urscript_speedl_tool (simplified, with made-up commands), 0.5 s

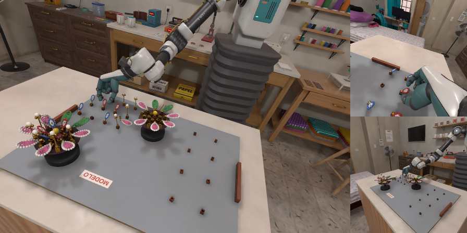R -217 424 610, -16 91 -38, -94 -3 33, 13, tips 15 27 125, 15 66 126, 6 44 74, -10 40 66, -21 39 59. Base. Camera 475, 10 60 79, 99 -16 0

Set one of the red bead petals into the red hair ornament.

speedl(in_tool([-0.002, 0.001, 0.006, -0.02, 0.00, 0.01]), a=5)
rq_move(221)
set_thumb([0.000, 0.000, 0.000])
set_index([0.000, 0.000, 0.000])
set_middle([0.000, 0.000, 0.000])
set_ring([0.000, 0.000, 0.000])
set_little([0.000, 0.000, 0.000])
set_base([0.000, 0.000, 0.000])
